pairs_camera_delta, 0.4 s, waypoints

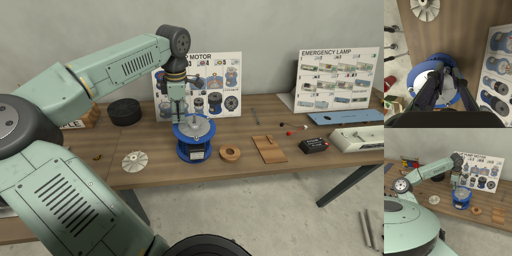R -49 -42 579, 0 73 68, -8 -68 73, 18. Base. Camera 514, 0 -73 -68

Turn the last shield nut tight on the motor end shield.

position x=-2 y=+1 z=-1 rotation rx=+0.0 ry=-41.5 rz=-38.7
